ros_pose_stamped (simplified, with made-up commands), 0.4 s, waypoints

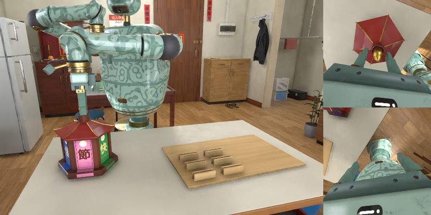R 285 -18 336, 0 0 -100, 0 -100 0, 110. L 570 160 204, 0 -1 -100, -73 -69 1, 50. Base. Camera 1059 694 403, -86 -43 -28, -45 89 0
right_pose: {position: {x: 0.2848, y: -0.0176, z: 0.3362}, orientation: {x: 1.000, y: 0.000, z: 0.000, w: 0.000}}
right_gripper: {position: 0.1100}
left_pose: {position: {x: 0.5698, y: 0.1599, z: 0.2042}, orientation: {x: 0.918, y: -0.396, z: -0.001, w: 0.004}}
left_gripper: {position: 0.0504}
base: {forward: 0.0000, left: 0.0000, turn_left: 0.000}

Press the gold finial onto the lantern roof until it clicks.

right_pose: {position: {x: 0.2849, y: -0.0177, z: 0.3358}, orientation: {x: 1.000, y: 0.000, z: 0.000, w: 0.000}}
left_pose: {position: {x: 0.5694, y: 0.1594, z: 0.2169}, orientation: {x: 0.918, y: -0.396, z: -0.002, w: 0.005}}
